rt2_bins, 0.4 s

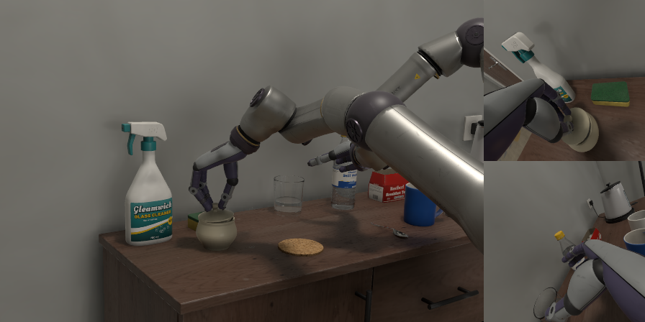R 609 -375 159, 91 -16 -39, -18 -98 -1, 94, tips 16 -4 137, 28 106 138, 5 107 138, -17 107 134. L 723 -58 102, 4 -7 -100, -95 -32 -2, 10, tips 17 -37 136, 24 -66 138, 5 -62 137, -13 -59 134. Camera 4 984 465, 52 -83 -21, -84 -54 2

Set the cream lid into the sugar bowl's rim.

0 128 128 128 128 128 128 29 128 128 128 128 128 128 128 128 128 128 128 128 126 126 126 139 118 128 255 128 128 128 128 128 128 128 128 128 128 128 128
